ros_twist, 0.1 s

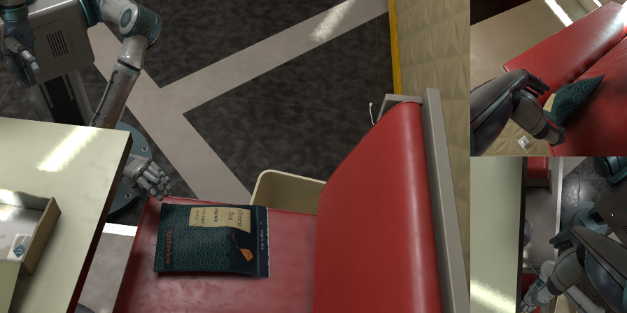R 402 -94 811, 79 3 -61, -57 -32 -75, 93, tips 15 -10 122, 21 103 119, 4 105 123, -13 105 119, -28 102 98. L 677 58 523, 66 27 -70, -64 -27 -72, 77, tips 15 -1 122, 21 -94 122, 4 -94 122, -12 -94 120, -28 -94 102. Camera 1409 -141 1645, -52 32 -79, 53 85 0

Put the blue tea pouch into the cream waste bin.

right_twist: {linear: {x: 0.000, y: 0.000, z: 0.000}, angular: {x: 0.00, y: 0.00, z: 0.00}}
right_gripper: {position: 0.093}
right_thumb: {thumb_x: 0.000, thumb_y: 0.000, thumb_z: 0.000}
right_index: {index_x: 0.000, index_y: 0.000, index_z: 0.000}
right_middle: {middle_x: 0.000, middle_y: 0.000, middle_z: 0.000}
right_ring: {ring_x: 0.000, ring_y: 0.000, ring_z: 0.000}
right_little: {little_x: 0.000, little_y: 0.000, little_z: 0.000}
left_twist: {linear: {x: 0.164, y: -0.025, z: -0.068}, angular: {x: 0.00, y: 0.00, z: 0.00}}
left_gripper: {position: 0.077}
left_thumb: {thumb_x: 0.000, thumb_y: 0.000, thumb_z: 0.000}
left_index: {index_x: 0.000, index_y: 0.000, index_z: 0.000}
left_middle: {middle_x: 0.000, middle_y: 0.000, middle_z: 0.000}
left_ring: {ring_x: 0.000, ring_y: 0.000, ring_z: 0.000}
left_little: {little_x: 0.000, little_y: 0.000, little_z: 0.000}
